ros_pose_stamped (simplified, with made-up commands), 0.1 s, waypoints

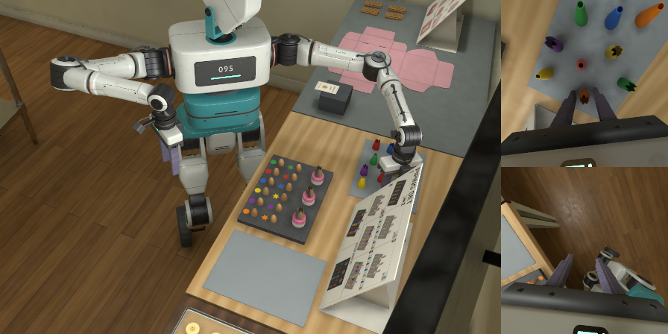R 381 -221 176, 0 0 -100, -94 -34 0, 57. L 508 498 16, 0 0 -100, -5 100 0, 42. Base. Camera 1446 -227 1223, -68 17 -71, 22 98 2
right_pose: {position: {x: 0.3812, y: -0.2205, z: 0.1755}, orientation: {x: 0.817, y: -0.576, z: 0.000, w: 0.002}}
right_gripper: {position: 0.0572}
left_pose: {position: {x: 0.5079, y: 0.4982, z: 0.0164}, orientation: {x: -0.026, y: 1.000, z: 0.000, w: 0.001}}
left_gripper: {position: 0.0416}
base: {forward: 0.0000, left: 0.0000, turn_left: 0.000}

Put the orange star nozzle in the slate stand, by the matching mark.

right_pose: {position: {x: 0.3817, y: -0.2198, z: 0.1756}, orientation: {x: 0.819, y: -0.574, z: 0.000, w: -0.001}}
left_pose: {position: {x: 0.5079, y: 0.4983, z: 0.0167}, orientation: {x: -0.026, y: 1.000, z: 0.000, w: 0.001}}
left_gripper: {position: 0.0016}
base: {forward: -0.0001, left: 0.0001, turn_left: 0.000}
